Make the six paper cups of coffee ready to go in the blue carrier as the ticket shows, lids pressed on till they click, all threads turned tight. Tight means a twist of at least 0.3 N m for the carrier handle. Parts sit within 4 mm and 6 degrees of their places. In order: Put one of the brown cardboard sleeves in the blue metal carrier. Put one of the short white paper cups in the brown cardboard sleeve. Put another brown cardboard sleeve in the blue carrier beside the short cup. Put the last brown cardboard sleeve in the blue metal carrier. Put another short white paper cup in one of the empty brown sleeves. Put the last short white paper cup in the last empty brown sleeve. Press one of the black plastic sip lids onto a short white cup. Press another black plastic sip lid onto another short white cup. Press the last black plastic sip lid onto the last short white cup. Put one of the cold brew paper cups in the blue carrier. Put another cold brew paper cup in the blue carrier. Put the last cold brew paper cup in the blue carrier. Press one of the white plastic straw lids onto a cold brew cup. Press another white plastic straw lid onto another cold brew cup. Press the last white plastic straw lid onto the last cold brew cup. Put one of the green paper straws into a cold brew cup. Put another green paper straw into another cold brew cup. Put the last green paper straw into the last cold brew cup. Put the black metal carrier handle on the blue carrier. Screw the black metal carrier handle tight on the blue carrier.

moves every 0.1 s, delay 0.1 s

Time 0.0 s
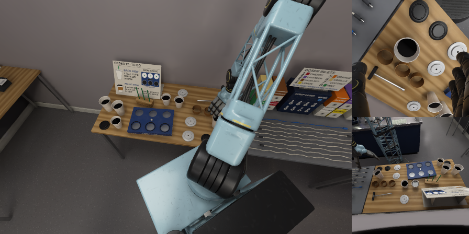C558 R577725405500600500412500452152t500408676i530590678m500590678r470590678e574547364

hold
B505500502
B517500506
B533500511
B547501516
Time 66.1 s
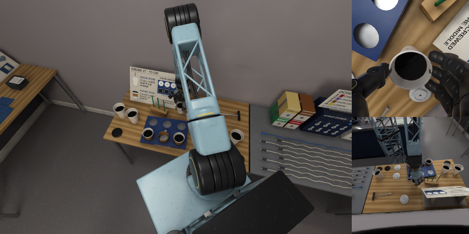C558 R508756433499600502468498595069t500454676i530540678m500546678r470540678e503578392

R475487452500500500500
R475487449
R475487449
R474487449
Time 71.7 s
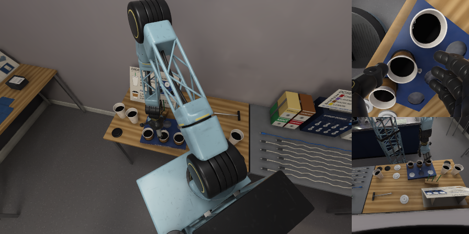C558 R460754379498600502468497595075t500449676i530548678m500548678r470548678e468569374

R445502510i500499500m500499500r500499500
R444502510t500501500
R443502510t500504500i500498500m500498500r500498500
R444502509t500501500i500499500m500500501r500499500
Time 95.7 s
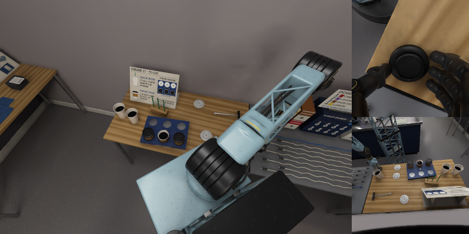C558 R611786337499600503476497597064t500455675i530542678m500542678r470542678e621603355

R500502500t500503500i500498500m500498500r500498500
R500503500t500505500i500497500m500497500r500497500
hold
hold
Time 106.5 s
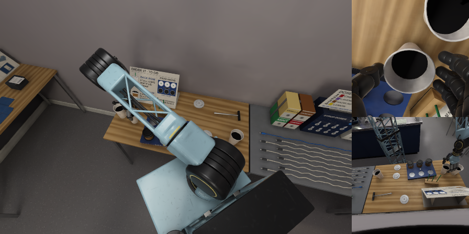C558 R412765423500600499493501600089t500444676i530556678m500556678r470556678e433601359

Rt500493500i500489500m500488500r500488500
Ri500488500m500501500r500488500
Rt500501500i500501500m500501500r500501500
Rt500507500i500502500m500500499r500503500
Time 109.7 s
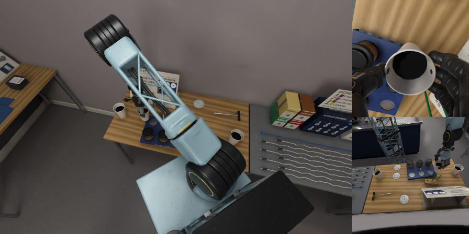C558 R441747417499600501488499599075t500449676i530539677m500548678r470540677e449575364

R531503494
R522508495500499500500
R512512497500499500500
R505511498
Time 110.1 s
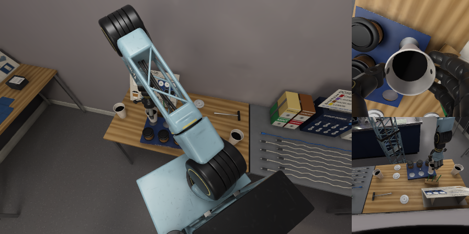C558 R454749414500600501486499599075t500449676i530539677m500548678r470540677e458572370

R501506500
hold
hold
hold
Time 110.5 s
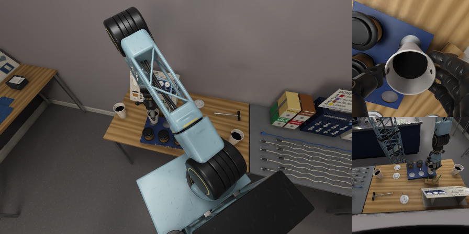C558 R456752413500600501485499599075t500449676i530539677m500548678r470540677e460574372

hold
hold
hold
hold
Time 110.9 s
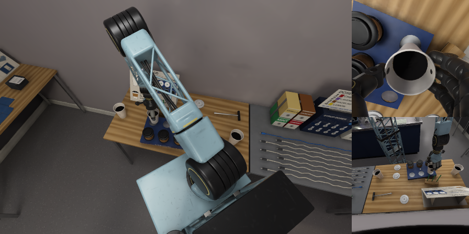C558 R456752413500600501485499599075t500449676i530539677m500548678r470540677e460574372

hold
R496502499
R492505498
R490510498
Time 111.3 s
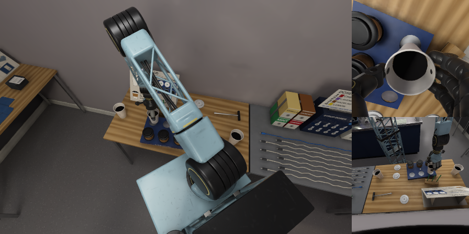C558 R455752413500600501485499599075t500449676i530539677m500548678r470540677e459575372

R492515498499499500500
R496519499
R499519500500500500500
R500516500e498515505
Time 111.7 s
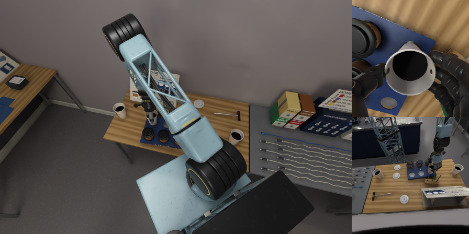C558 R452758413500600499484500599075t500449676i530539677m500548678r470540677e457580372

R500511500m500494499e499509503
R500506500t500501500m500498500e500505502
R500502500t500499500m500501500e500502501
Ri500501500r500501500e501500501
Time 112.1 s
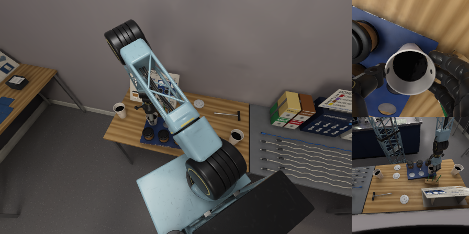C558 R452763413500600500485500599075t500449676i530539677m500548678r470540677e456585374

Rt500499500i500502500m500501500r500502500
Rt500499500m500501500
Rt500497500i500504500m500503500r500504500
Rt500493500i500509500m500507500r500509500
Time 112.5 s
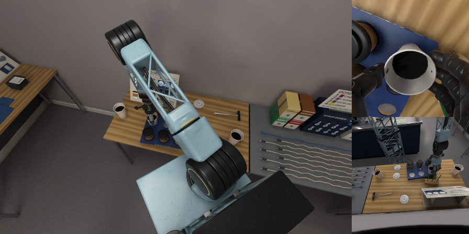C558 R452764413500600500485500599080t500447676i530541677m500550678r470542677e456585374

Rt500489500i500515501m500510500r500515501
Rt500488500i500516501m500511500r500516501
Rt500493500m500506500
Rt500498500i500506500m500502500
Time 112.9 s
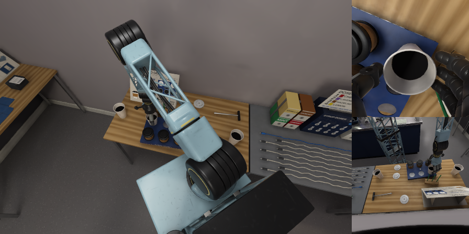C558 R452763413500600500485500599101t500437676i530556678m500561678r470557678e456585374

R500499500t500502500m500499500
R500492500t500502500
R500484500
R500472500
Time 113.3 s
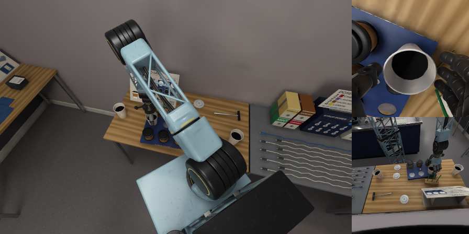C558 R452762413500600500485500599101t500437676i530560678m500561678r470560678e457582373

R499467500
R491473502
R482485506e484495484
R467495511e474509483
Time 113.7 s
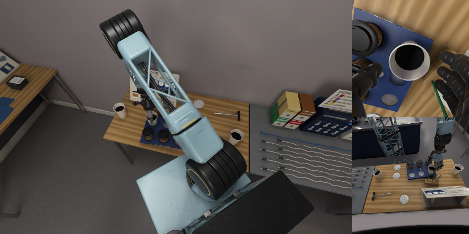C558 R451751413499600500485500599100t500437676i530560678m500561678r470560678e456575370

R454498515e469516481
R447500516e467521481
R445500518e469524482
R444500519
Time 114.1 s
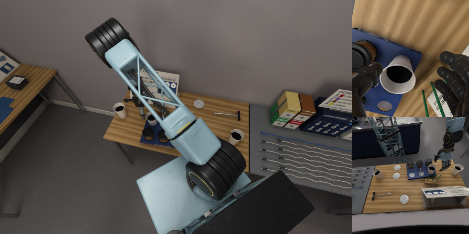C558 R435750419500600500485500599100t500437676i530560678m500561678r470560678e445580363

R443500519
R444499518
R445500518
R445500518
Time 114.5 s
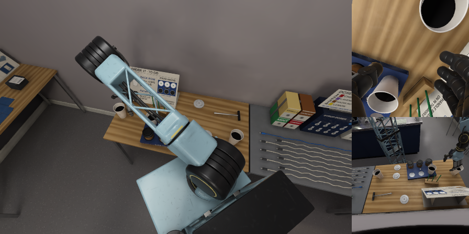C558 R412750427500600499485501599100t500437676i530560678m500561678r470560678e435591357

R447501518
R454503515
R465507512
R479511508
